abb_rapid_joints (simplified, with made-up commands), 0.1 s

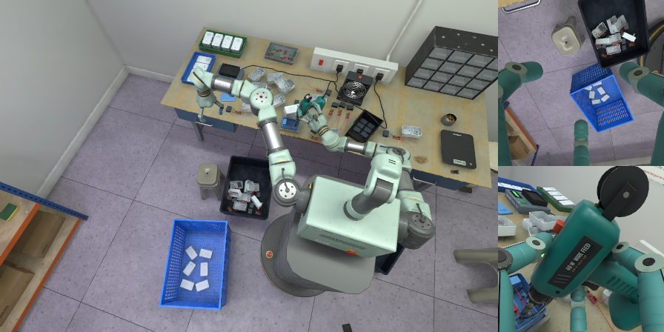R joints 69 2 -100 83 -19 -48 -145, 600 236 184, 71 71 -3, 70 -71 -10, 56, tips 0 -41 148, 20 18 148, -37 16 146. L joints 102 26 90 62 -66 -110 55, 392 685 235, 0 0 -100, 29 -96 0, 88, tips 0 52 147, 45 -26 147, -45 -26 147. Torso joints 356. Base. Camera -267 236 1275, 39 15 -91, 31 -95 -2
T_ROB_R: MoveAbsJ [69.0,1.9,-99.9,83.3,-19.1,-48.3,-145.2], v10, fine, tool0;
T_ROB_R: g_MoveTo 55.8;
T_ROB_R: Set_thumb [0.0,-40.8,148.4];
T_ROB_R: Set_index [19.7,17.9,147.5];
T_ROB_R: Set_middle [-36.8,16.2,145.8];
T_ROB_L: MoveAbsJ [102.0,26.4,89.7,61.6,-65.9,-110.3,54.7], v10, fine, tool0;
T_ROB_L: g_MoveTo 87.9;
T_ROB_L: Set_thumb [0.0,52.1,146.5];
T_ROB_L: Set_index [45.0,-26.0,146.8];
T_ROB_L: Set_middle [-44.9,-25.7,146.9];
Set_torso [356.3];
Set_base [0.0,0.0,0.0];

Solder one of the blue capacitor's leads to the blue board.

T_ROB_R: MoveAbsJ [70.0,2.1,-99.9,84.6,-17.4,-49.0,-146.1], v60, fine, tool0;
T_ROB_R: g_MoveTo 41.1;
T_ROB_R: Set_thumb [0.0,-28.2,146.0];
T_ROB_R: Set_index [7.0,1.3,139.6];
T_ROB_R: Set_middle [-28.0,14.4,144.4];
T_ROB_L: MoveAbsJ [102.0,26.3,89.7,61.7,-65.8,-110.3,54.6], v10, fine, tool0;
T_ROB_L: g_MoveTo 88.8;
T_ROB_L: Set_thumb [0.0,52.4,147.0];
T_ROB_L: Set_index [45.3,-25.6,146.9];
T_ROB_L: Set_middle [-45.2,-25.8,146.9];
Set_base [0.0,-0.1,0.0];
